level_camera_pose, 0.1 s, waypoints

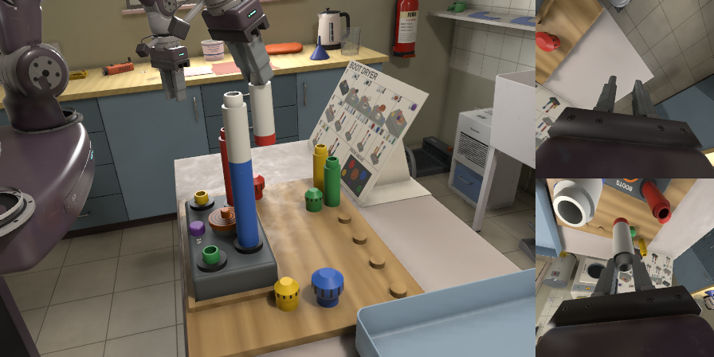R -29 161 705, 29 93 24, -68 2 73, 29. L -263 286 1060, 0 100 0, -79 -1 61, 30. Base. Camera 538, -3 46 89, 100 7 0
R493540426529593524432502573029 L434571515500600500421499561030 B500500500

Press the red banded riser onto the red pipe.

R479533438526593527427500568018 L434571515499600501420499561030
